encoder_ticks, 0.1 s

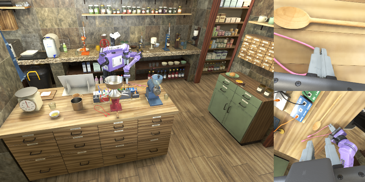R joints 145 22 46 59 97 129 -124, 546 -215 384, -1 6 -100, -98 -20 0, 27. L joints 103 7 69 100 61 63 40, 454 -120 30, 31 -28 -91, -68 -74 0, 3. Torso joints 762. Base. Camera 1861 -1516 1128, -56 64 -53, 75 66 1
3695,2297,2569,2718,3155,3516,636,27,3222,2125,2835,3188,2742,2764,2509,3,762,0,0,2048

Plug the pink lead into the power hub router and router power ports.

3695,2297,2569,2718,3155,3516,636,27,3211,2117,2827,3191,2725,2758,2530,0,762,0,0,2048
